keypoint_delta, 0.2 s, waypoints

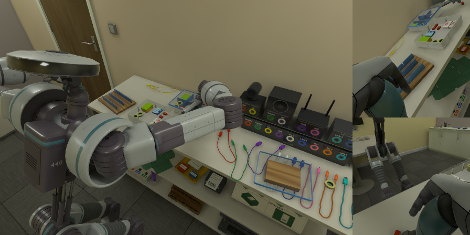R 52 887 940, 7 82 -57, -99 0 -12, 19, tips 21 30 153, 22 86 155, 8 54 93. L -684 781 1159, 0 100 -1, -90 0 -43, 45, tips 21 -13 153, 21 -102 155, 9 -55 93. Base. Camera 943, -3 65 76, 100 5 0

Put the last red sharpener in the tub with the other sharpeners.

R515506484496500499505500500t500500500i500500500m500500500 L499500500501500501501500500t500500500i500501500m500500500 B499500500
